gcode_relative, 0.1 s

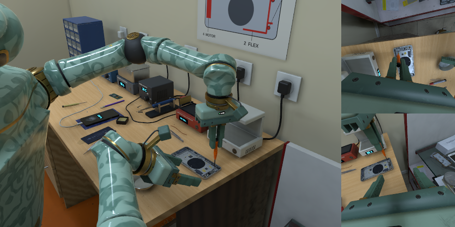R 555 43 82, 73 38 -56, 46 -89 1, 80. L 647 147 95, 0 0 -100, -96 -26 0, 10. Base. Camera 520 -506 529, 0 89 -46, 100 -1 -2

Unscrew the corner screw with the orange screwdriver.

T2 G91 G1 X0.9 Y0.2 Z0.4 A0.0 B0.0 C-11.8 S0.0
